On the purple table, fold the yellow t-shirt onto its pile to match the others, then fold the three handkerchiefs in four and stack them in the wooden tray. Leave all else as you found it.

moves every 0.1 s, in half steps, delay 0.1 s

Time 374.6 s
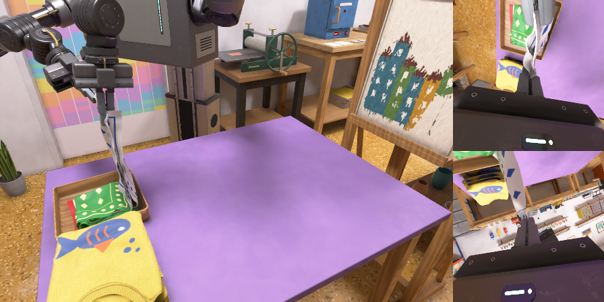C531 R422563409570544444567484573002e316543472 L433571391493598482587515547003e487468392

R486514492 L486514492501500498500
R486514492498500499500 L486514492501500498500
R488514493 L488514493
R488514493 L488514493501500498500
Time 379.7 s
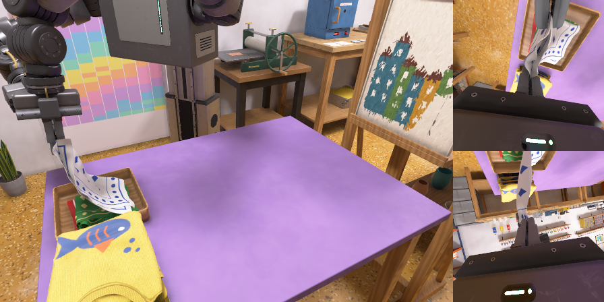C531 R400574398565546440567501574002e309546483 L409582378496599484586512549003e463481392

R489522494501500496500 L492522494
R489524494504500495500 L492524494
R490526493504502495500 L494524495e491524495
R492524494502502497500 L494524495501502498500e489530494
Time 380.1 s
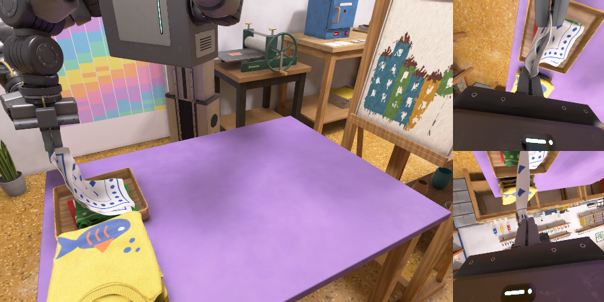C531 R398578396567545441567497574002e309548484 L407586377497599484586511549003e461484392

R492526494501500496500 L494524495e490534493
R489524494502500494500 L492524494501500498500
R489526494 L492526494501500496500
R489524494501502496500 L491526495501500496500
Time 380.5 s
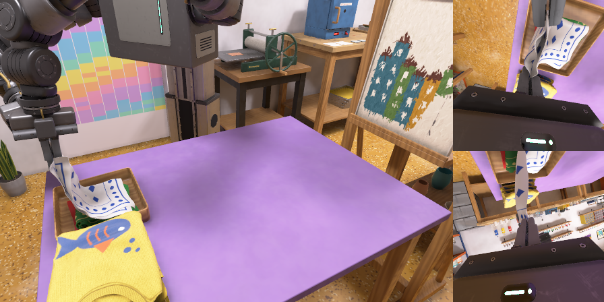C531 R396584395568544441568493573002e310552486 L406592375498599485587509549003e458491391

R489526494502502494500 L491526495502500494500
R488526493502502494500 L491526495504500495500
R488528493501504496500 L491526495504500495500e480532503
R491528495501504496500 L491526495502500494500e483534502
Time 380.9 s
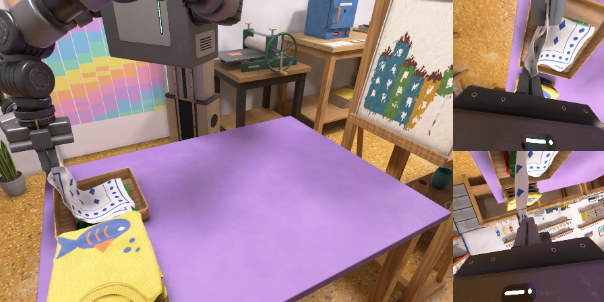C531 R393588394569542441568491573002e310555487 L404597375501599487587505549003e455495391

R492524497501504496500 L494524495502500494500e482532504
R496520499498502499500 L497520498504500495500e485526503
R500518500496504502500 L500516500
R508512503490504507500 L505514504
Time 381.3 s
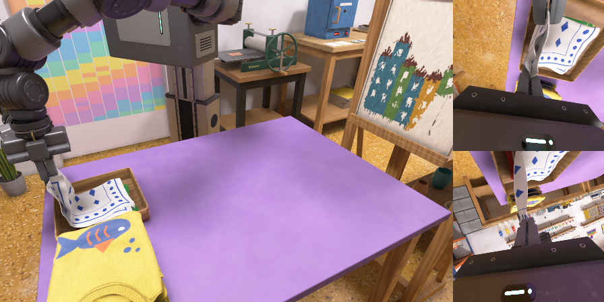C531 R392594393569541440569489571002e311558488 L402602374505599489587501549003e451501392

R514512508486506512500 L510514507503498500500
R517510511483506515500 L514510508
R520510510485506513500 L515508509503498500500
R514508508491504508500
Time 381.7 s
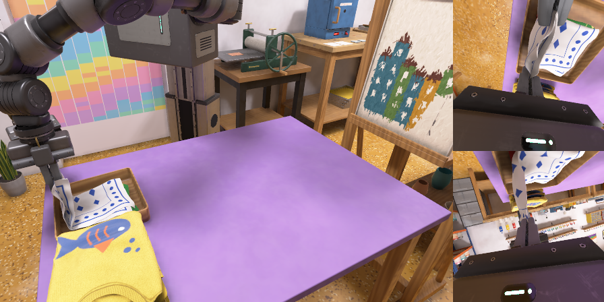C531 R394596394564540434572500569002e313562491 L404605375506599491587500550003e452503391

L505502504
hold
hold
R511504506492502507500 L508504503503500500500
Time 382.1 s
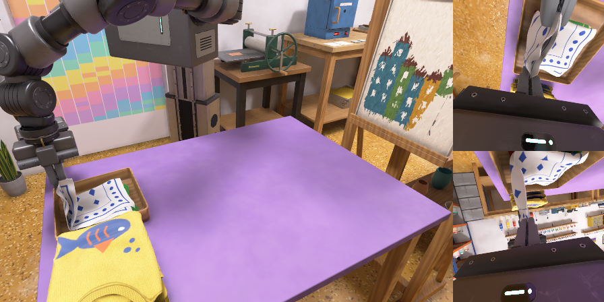C531 R396597395561539431573505568002e313564492 L405605376506599491586500551003e453503391

R521508511487504513500 L515508509
R526510515483504515500e511522506 L519510512503498500500
R523510513483504515500 L517510511504498498500
R521512511482502517500 L515510509505498496500
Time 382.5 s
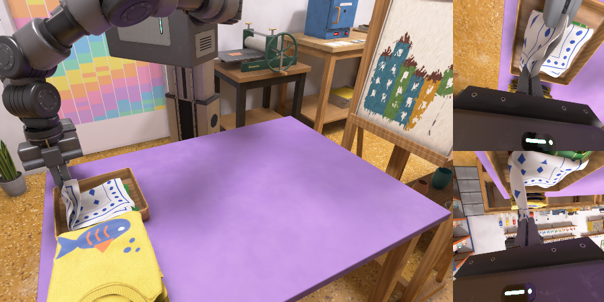C531 R399599397557538427574515566002e315567493 L407607377506600493586499551003e455504389

R520512510482500517500 L515510509504498495500
R519514512484498518500 L515510509502498497500
R519512512483498519500 L515510509502498497500
R521512511484496518500 L514508508502496497500
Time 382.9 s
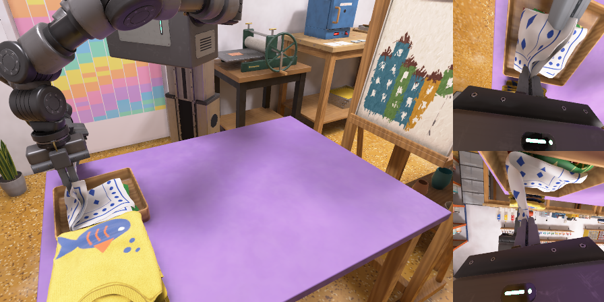C531 R403601399553536423571532563002e318572494 L411609379508600496585496552003e456505389

R521514511487496520500 L515510509502496497500
R520514513490496520500 L514510511501496498500
R520514513491494521500 L514510511
R521514511493494522500 L515510509498496499500
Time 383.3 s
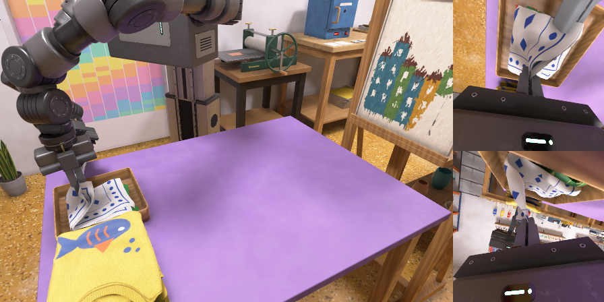C531 R408605402549535421563549561002e321576495 L414611381510600497584493554003e458507388

R521514511493494522500 L515512509498496499500
R520516513493494522500 L515512509500496500500
R520518513496492522500 L515512509499496502500
R520518513497492520500 L514512511496496505500
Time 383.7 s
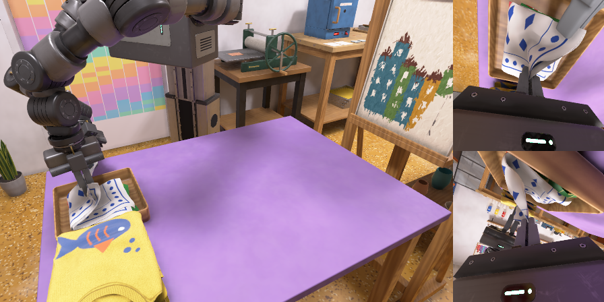C531 R411607404547538421553560560002e323578494 L417613383510599497582494556003e460508387

R520516513497492520500 L514512508495496506500
R520518513497492520500 L514512508497496508500
R519518512499492522500e511498483 L514512511498496506500
R519520512499492522500e512496481 L514514511497498508500
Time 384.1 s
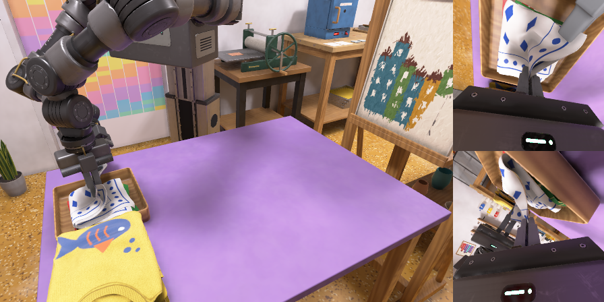C531 R416611406545543422540568561002e326579492 L420616385506600494581498558003e464509385

R519518512500492520500 L513514510497498508500
R515518509499494517500 L512512507498496506500
R514514508498494516500 L510510507498496506500
R510512507499496512500 L506506505
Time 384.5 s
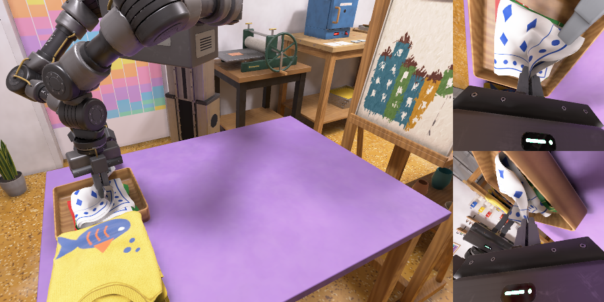C531 R419615408542549424527574562002e329579488 L423619388502600493580503560003e468511383

R507508508500496507500 L505504504
R504504505499498504500 L502502501499500502500
hold
R502500501
